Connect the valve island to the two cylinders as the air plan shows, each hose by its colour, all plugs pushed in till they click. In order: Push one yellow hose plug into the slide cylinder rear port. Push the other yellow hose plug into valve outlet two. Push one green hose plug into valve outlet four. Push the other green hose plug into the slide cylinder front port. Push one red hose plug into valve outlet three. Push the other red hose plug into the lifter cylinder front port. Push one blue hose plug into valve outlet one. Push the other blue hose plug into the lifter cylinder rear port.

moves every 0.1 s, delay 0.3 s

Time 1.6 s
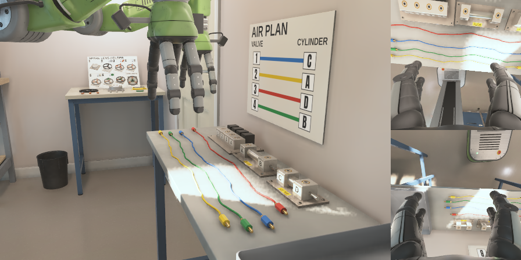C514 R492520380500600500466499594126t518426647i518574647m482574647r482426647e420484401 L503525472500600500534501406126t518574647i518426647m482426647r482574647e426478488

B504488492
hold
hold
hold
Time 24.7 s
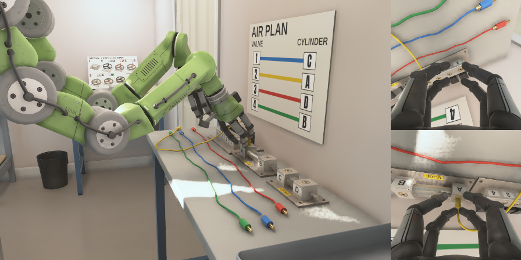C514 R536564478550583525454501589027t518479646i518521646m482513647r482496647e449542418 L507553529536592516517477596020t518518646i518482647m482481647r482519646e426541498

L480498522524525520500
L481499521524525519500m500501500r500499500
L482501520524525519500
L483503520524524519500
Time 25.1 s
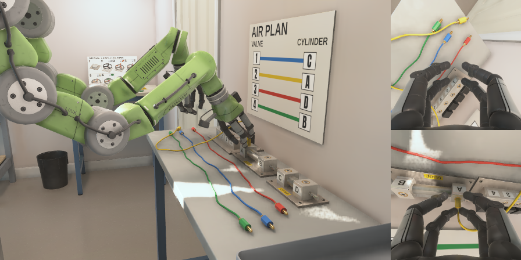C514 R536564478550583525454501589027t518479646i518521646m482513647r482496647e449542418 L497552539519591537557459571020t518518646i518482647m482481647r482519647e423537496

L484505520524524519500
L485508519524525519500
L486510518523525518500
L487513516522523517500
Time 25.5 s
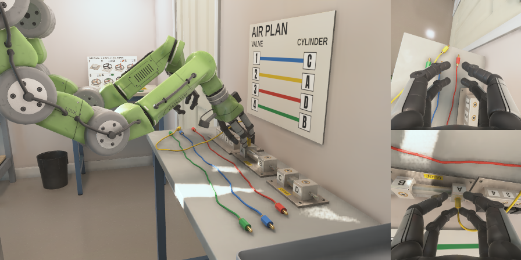C514 R536564478550583525454501589027t518479646i518521646m482513647r482496647e449542418 L489552548513579560588463530020t518518646i518482647m482482647r482518647e416540492

L489516513520520515500
L492518510514515511500
L494517506508509506500
L496512503504504502500
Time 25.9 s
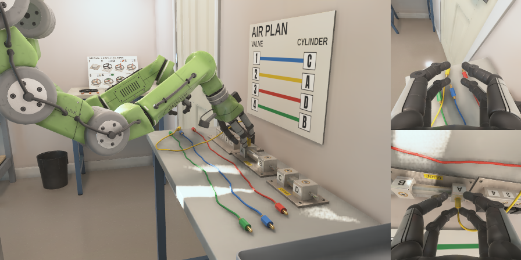C514 R536564478550583525454501589027t518479646i518521646m482513647r482496647e449542418 L484556557519560578598486487020t518518646i518482647m482482647r482518647e403547489

L498507501
hold
L499500499
hold
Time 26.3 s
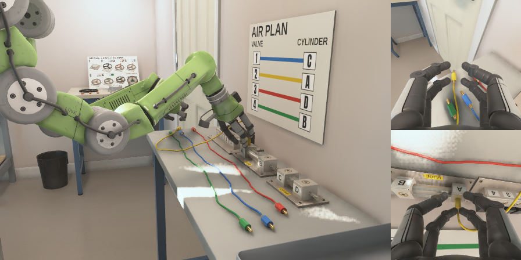C514 R536564478550583525454501589027t518479646i518521646m482513647r482496647e449542418 L481562560525551582596500471020t518518646i518482647m482482647r482518647e395551487

hold
L500505503501498500500
L500512506501497500500
L500517507501496500500
L500518505
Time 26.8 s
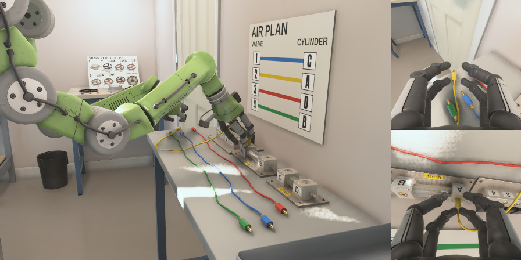C514 R536564478550583525454501589027t518479646i518521646m482513647r482496647e449542418 L481563561525551582596500471020t518518646i518482647m482482647r482518647e394551487

L499515503500498500500
L499512501
L499508500
L499505499
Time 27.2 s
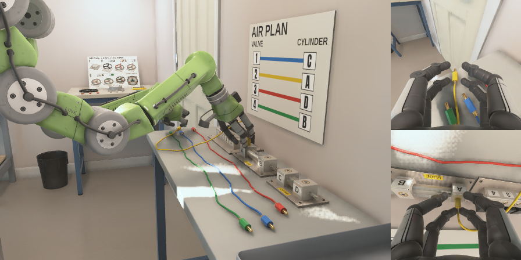C514 R536564478550583525454501589027t518479646i518521646m482513647r482496647e449542418 L482570563521550584597500475020t518518646i518482647m482482647r482518647e396552487

hold
hold
Lt500496500i500505500m500505500r500495500
hold
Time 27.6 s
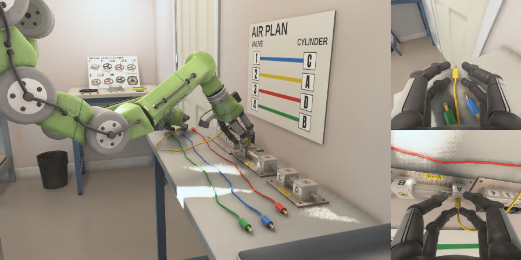C514 R536564478550583525454501589027t518479646i518521646m482513647r482496647e449542418 L482574564520550584597500476020t518518646i518482647m482482647r482518646e396552487

Lt500496500i500505500m500505500r500495500
L498502499500500500500t500496500i500505500m500505500r500494500
Lt500496500i500505500m500505500r500494500
Lt500496501i500505500m500506500r500494500
Lt500496501i500505500m500506500r500493500
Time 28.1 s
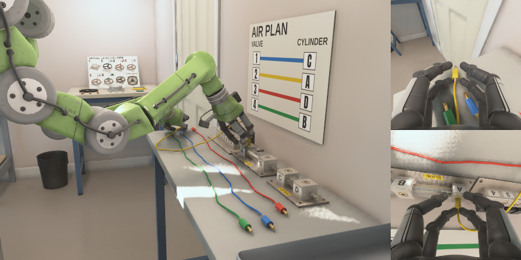C514 R536564478550583525454501589027t518479646i518521646m482513647r482496647e449542418 L482573564520550584597500476012t518514646i518486647m482485647r482515647e396552487

Lt500495500i500505500m500506500r500493499
L498502500t500496498i500505498m500506497r500493497
Lt500487492i500519489m500521488r500478488
L499496499499499500500t500474484i500535475m500538474r500461474
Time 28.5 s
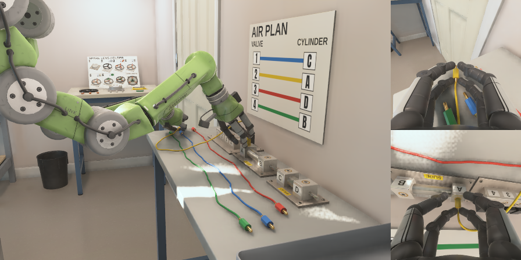C514 R536564478550583525454501589027t518479646i518521646m482513647r482496647e449542418 L482573564521549584597500476001t518509647i518492647m482490647r482511648e396553487

L500484497498498499500t500467478i500543464m500546463r500452462
L504471494493493494500t500468478
L508466489486485488500m500546462
L513467485481479483500
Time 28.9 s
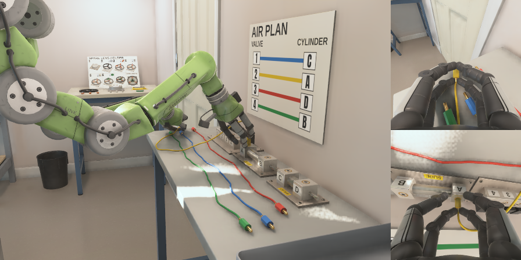C514 R536564478550583525454501589027t518479646i518521646m482513647r482496647e449542418 L482573564520550584597500477000t518505645i518495645m482492647r482509647e396552487

L516472482478476481500
L516477480477475481500
L517482478477475481500
L518485478476475480500
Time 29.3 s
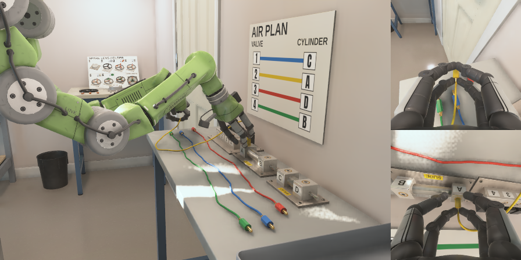C514 R536564478550583525454501589027t518479646i518521646m482513647r482496647e449542418 L485561560514561578598482497000t518504645i518495645m482492647r482509647e406548490

L518488477476475480500
L518491476477476480500
L519493475477476480500
L520496475477476480500
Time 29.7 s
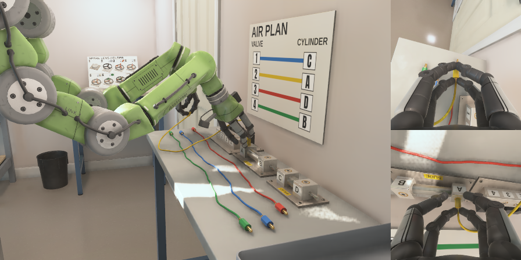C514 R536564478550583525454501589027t518479646i518521646m482513647r482496647e449542418 L492555551509581558583461540000t518504645i518495645m482492647r482509647e420539494

L521498475476476480500
L522500475477476480500
L524501474477476480500
L525503475478477481500
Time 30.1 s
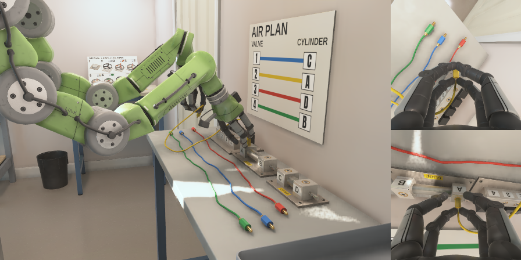C514 R536564478550583525454501589027t518479646i518521646m482513647r482496647e449542418 L501552540519592534550461578000t518504645i518495645m482492647r482509647e427535498

L526506477479478482500
L525508481483482485500
L521509487489489490500
L515507492495495494500
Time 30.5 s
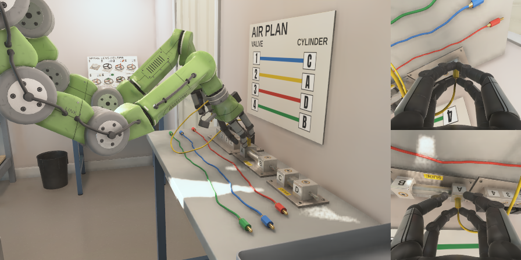C514 R536564478550583525454501589027t518479646i518521646m482513647r482496647e449542418 L512553529537592513510482598000t518504645i518495645m482492647r482509647e430540500

L509504497
L503502499
L500500500500500499500
hold
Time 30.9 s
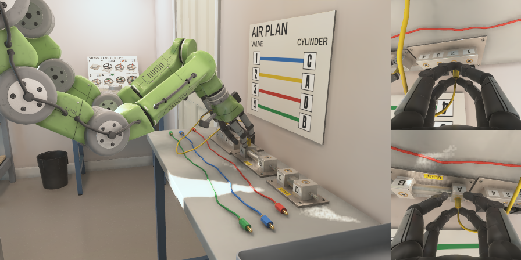C514 R536564478550583525454501589027t518479646i518521646m482513647r482496647e449542418 L522557523548587505489500599000t518504645i518495645m482492647r482509647e430544499

hold
L499499499
Lt500503499i500509495
Lt500517502i500490501
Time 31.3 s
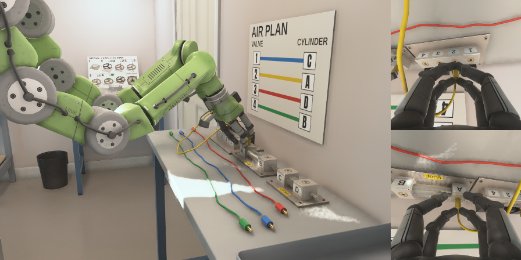C514 R536564478550583525454501589027t518479646i518521646m482513647r482496647e449542418 L523557523549587505489500599000t518504645i518495645m482492647r482509647e430544499

hold
Lt500511501i500488502
Li500489501
hold
hold
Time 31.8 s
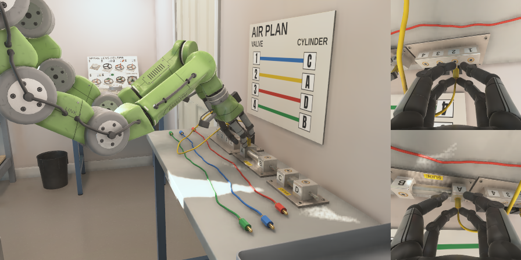C514 R536564478550583525454501589027t518479646i518521646m482513647r482496647e449542418 L523557523549587505489500599011t518517647i518490645m482492647r482509647e430544499

hold
hold
hold
L497501497500500498500
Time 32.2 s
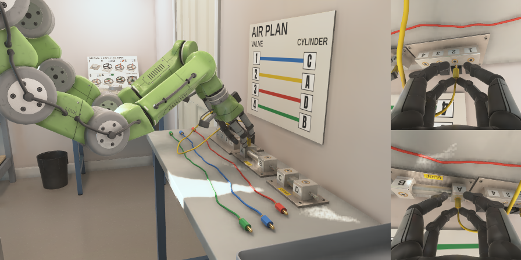C514 R536564478550583525454501589027t518479646i518521646m482513647r482496647e449542418 L523557523549587505489500599026t518521647i518480646m482492647r482509647e430544499

L496503496501500497500
L496504496
L498503498501500498500
L499504499
L499503499
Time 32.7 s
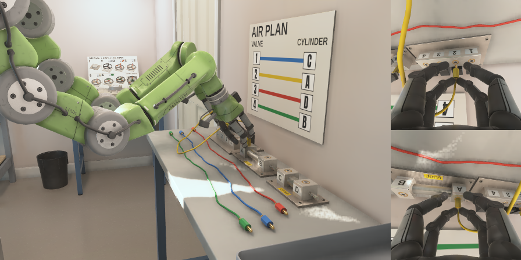C514 R536564478550583525454501589027t518479646i518521646m482513647r482496647e449542418 L522558522551586506489500599026t518521647i518479646m482492647r482509647e428545498

L501502499
L502502500
L500503500
L498504499
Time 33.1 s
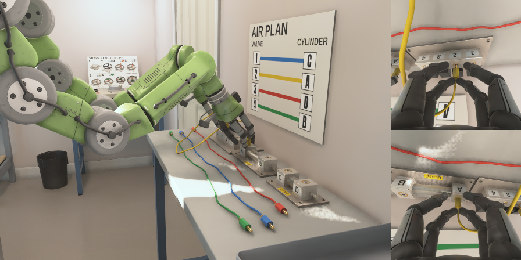C514 R536564478550583525454501589027t518479646i518521646m482513647r482496647e449542418 L522560522553585506489499599026t518521647i518479646m482492647r482509647e426547497

L498503499
hold
hold
L499505499
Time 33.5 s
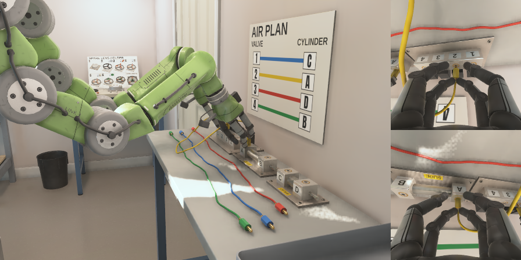C514 R536564478550583525454501589027t518479646i518521646m482513647r482496647e449542418 L523561522553585506489499599026t518521647i518479646m482492647r482509647e426547497

L499509499
L499513499
L499515499
L499518499
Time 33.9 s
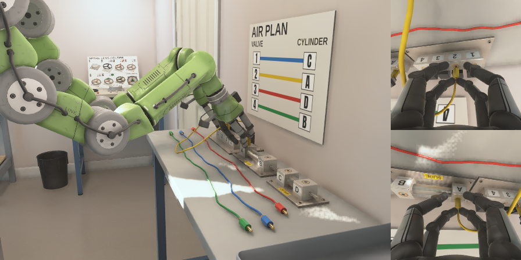C514 R536564478550583525454501589027t518479646i518521646m482513647r482496647e449542418 L523562522553584506489499599026t518521647i518479646m482492647r482509647e426547497

L499520499
L500519499
L500521499
L500522500
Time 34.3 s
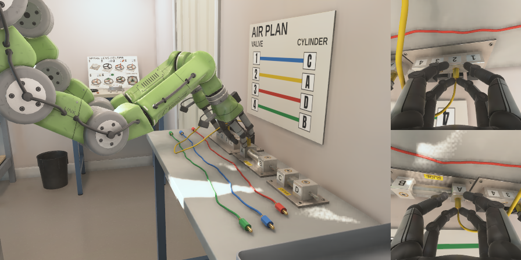C514 R535564478550583525454501589027t518479646i518521646m482513647r482496647e449542418 L523564522555583507489499599026t518521647i518479646m482492647r482509647e425549497

L500521500
L499514500
L499506499
L499501499
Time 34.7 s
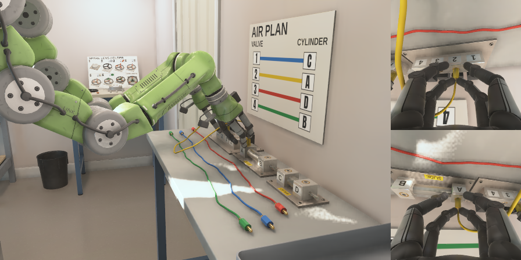C514 R535564478551583525454501589027t518479646i518521646m482513647r482496647e449542418 L523564522556582507489499599026t518521647i518479646m482492647r482509647e424549497

L498498499499500503500
R499499499 L498497499
hold
hold
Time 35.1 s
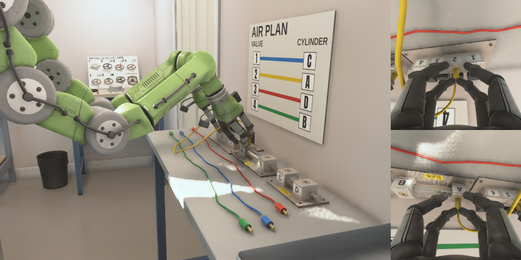C514 R536564478550583525454501589027t518479646i518521646m482513647r482496647e449542418 L523564522554584506489499599026t518521647i518479646m482492647r482509647e425548497

Rt500503500i500497500m500490494r500509491 Lt500497500i500503500m500510492r500489492
Rm500507499r500480499 Lm500486499r500513499
Rm500508499r500478498 Lm500484499r500515499
Rm500509500r500477500 L499498499m500483500r500515500
Rm500503501r500495501 Lm500496501r500504501
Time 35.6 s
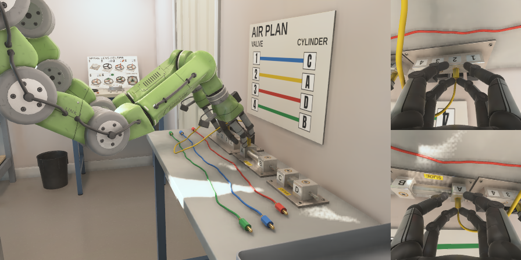C514 R536564478550583525454501589026t518479646i518521646m482513647r482496647e449542418 L523564522553585506489500599025t518521647i518480646m482492647r482509647e425548497

R499500499m500499501r500504502 L499500499m500502501r500497501
R494498495r500507502 L492497499m500505501
R485494489m500498500 L482494499
R478490477499499500500 L469489501502502502500
